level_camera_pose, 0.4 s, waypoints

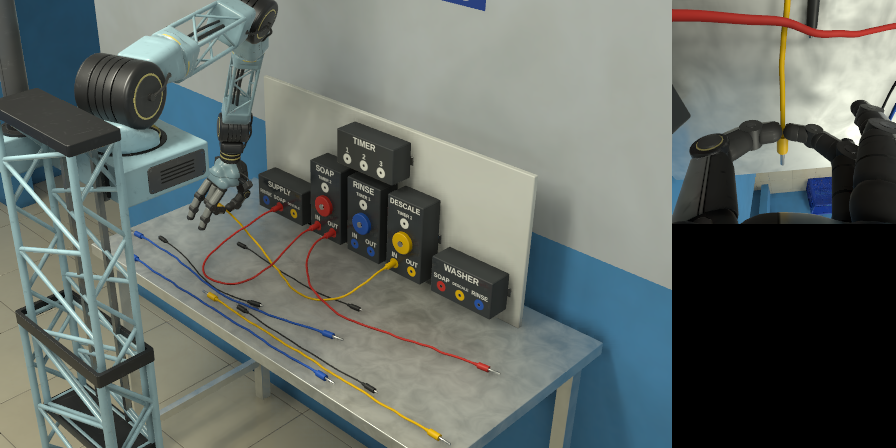R -328 1325 2489, -15 99 6, -77 -7 -64, 0, tips 0 -15 158, 30 96 176, 0 9 160, -30 96 176. Camera 1382, 0 48 88, 100 0 0
R418831872485599506423493436000t500500500i500500500m500500500r500500500

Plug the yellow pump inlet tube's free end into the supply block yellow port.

R424820863492599509404495471000t500517489m500473481r500499500
